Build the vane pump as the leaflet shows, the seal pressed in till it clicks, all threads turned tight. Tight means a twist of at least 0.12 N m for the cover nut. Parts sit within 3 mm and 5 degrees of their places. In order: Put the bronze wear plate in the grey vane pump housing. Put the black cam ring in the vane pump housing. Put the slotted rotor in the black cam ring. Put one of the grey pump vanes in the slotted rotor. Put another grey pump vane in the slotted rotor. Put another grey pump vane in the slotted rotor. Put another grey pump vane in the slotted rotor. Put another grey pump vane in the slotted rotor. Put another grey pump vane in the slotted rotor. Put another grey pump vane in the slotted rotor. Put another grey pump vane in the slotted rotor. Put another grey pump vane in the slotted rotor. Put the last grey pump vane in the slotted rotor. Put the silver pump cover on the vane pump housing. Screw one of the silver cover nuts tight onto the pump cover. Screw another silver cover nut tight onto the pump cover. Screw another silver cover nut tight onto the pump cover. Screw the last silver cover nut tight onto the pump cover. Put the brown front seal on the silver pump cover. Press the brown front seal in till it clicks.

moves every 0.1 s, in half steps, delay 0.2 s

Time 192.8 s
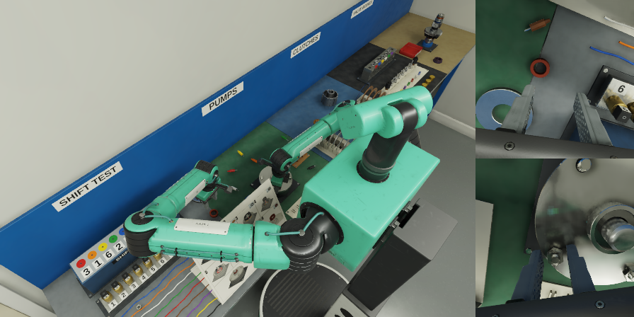C551 R539804453500600501523499597027e615733503 L465782421500600500445500417046e436690342

R503498499500390500500
R503498499500424500500
R503498499500460500500
R503498499500486500500
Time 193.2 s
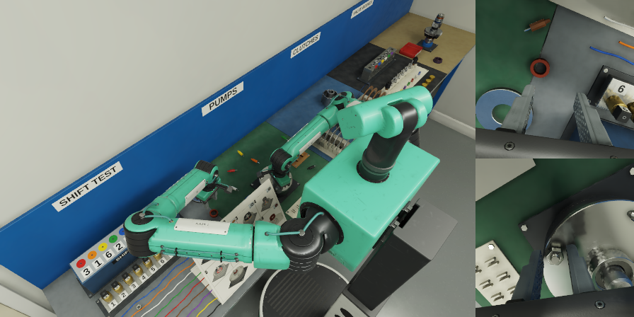C551 R539803453500600501447499585027e611725507 L465782421500600500445500417046e436690342

hold
hold
R501500498500516500473
R501500498500538500500e503508497
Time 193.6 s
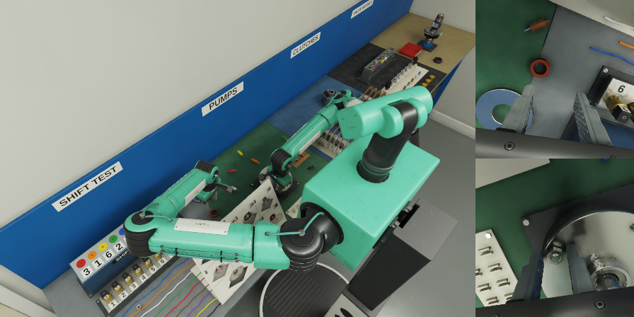C551 R539803453500600501438499579027e610723507 L465782421500600500445500417046e436690342

R503500499500570500500
R503500499500598500500
R501500498500614500500
R501500498499616502500
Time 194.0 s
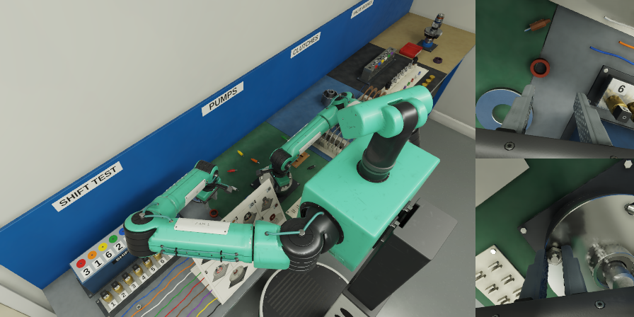C551 R539804453500600501470499595016e611725507 L465782421500600500445500417046e436690342

R501500498499616502500e518538481
R501500498500616500500
R501500498500616500500
R501500498500616500500
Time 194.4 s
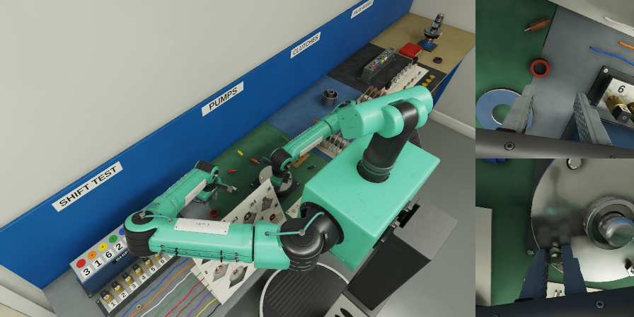C551 R539804453500600500551500586016e616734503 L465782421500600500445500417046e436690342

R501498498500616500500
R501498498500616500500e515538474
R501498498500616500500
R501498498499616502500
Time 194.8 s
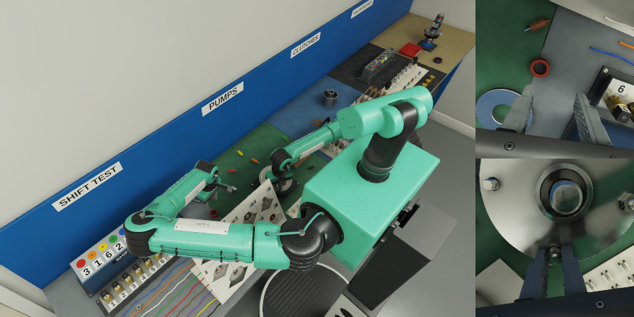C551 R539804453500600500598500520016e620743498 L465782421500600500445500417046e436690342

R501498498499616502500
R501498498500610500500
R500498500500576500500
R500498500500540500500e499510491
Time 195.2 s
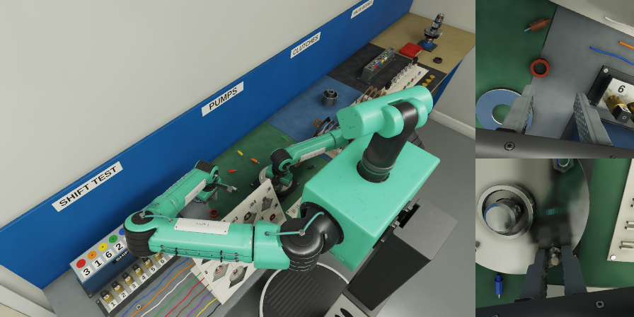C551 R539804453500600500581500441016e624751491 L465782421500600500445500417046e436690342

hold
R500498500500504500500
hold
hold
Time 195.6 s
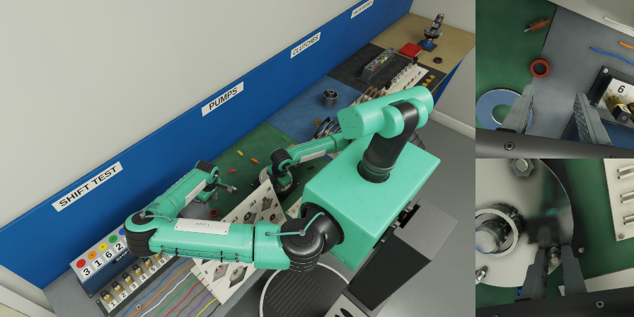C551 R539804453500600500562500421016e625755488 L465782421500600500445500417046e436690342

R501498498500482500511
R501498498500462500500
R501498498500428500500
R503498499500400500500
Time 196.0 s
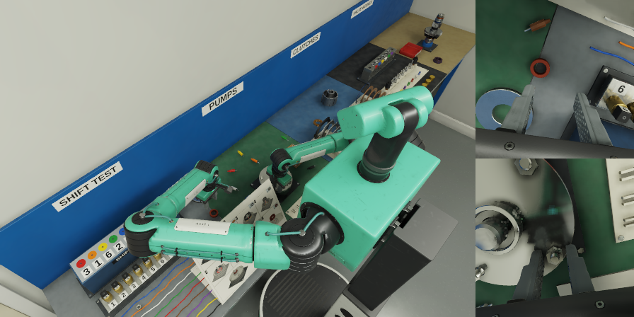C551 R539804453500600500568500426027e625755488 L465782421500600500445500417046e436690342

R503498499500386500500
R503500499500386500500e481454536
R503500499500386500500
R503498499500384500500
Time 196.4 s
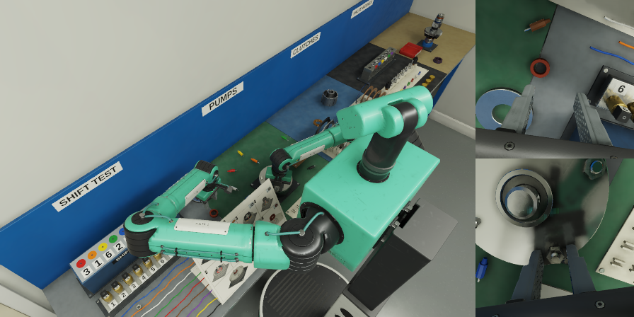C551 R539804453500600501599500488027e622748494 L465782421500600500445500417046e436690342

R503498499500384500500
R503498499500384500500
R503498499500384500500e477456525
R503498499500384500500
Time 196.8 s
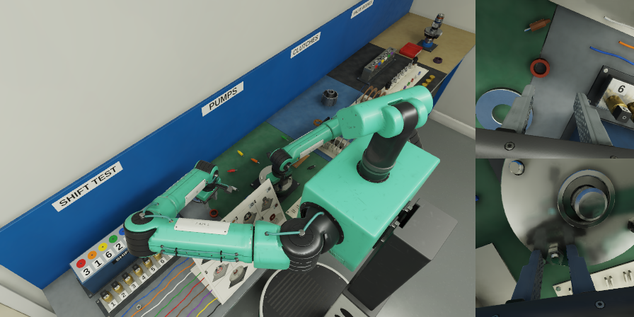C551 R539804453500600501576499565027e619739500 L465782421500600500445500417046e436690342

R501498498500384500500
R501498498498384499500
R501498498498384499500
R503498499500390500500e477458514
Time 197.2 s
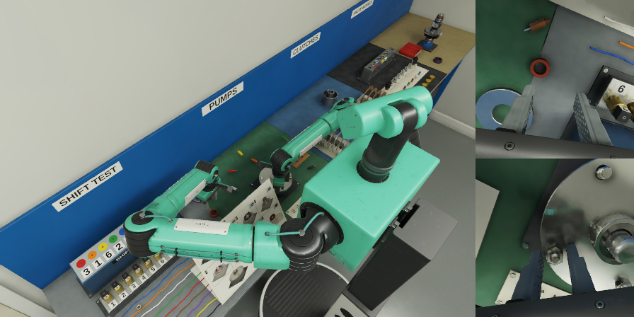C551 R539804453500600501502499600027e614731504 L465782421500600500445500417046e436690342

R503498499500424500500
R502498501500460500500
R503498499500486500500
R503498499
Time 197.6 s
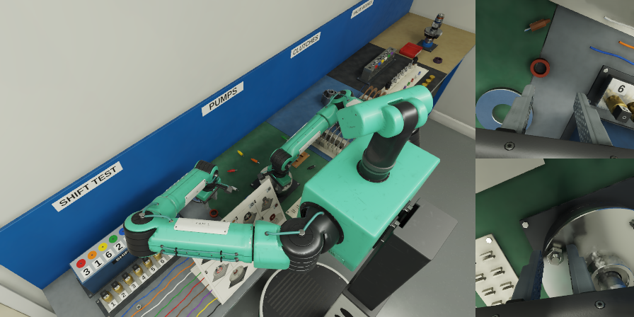C551 R539804453500600500441500581027e610723507 L465782421500600500445500417046e436690342

hold
hold
R501500498500516500473
R501500498500538500500
R503500499500570500500
